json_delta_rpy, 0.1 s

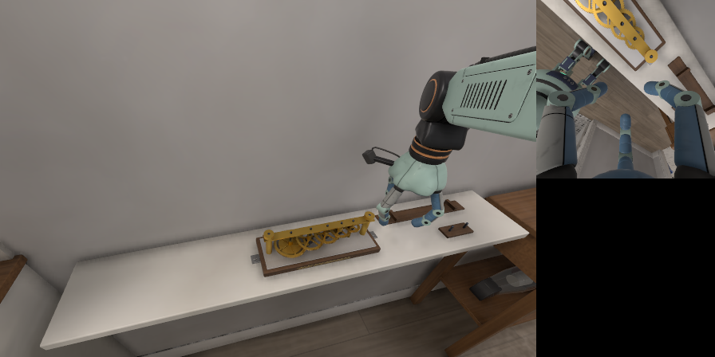R 338 -161 178, 0 0 -100, 24 -97 0, 60, tips 0 -38 147, 33 19 147, -33 19 146. Base. Camera 65 190 558, 75 -18 -63, -23 -97 0

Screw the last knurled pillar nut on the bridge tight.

{"done": true}
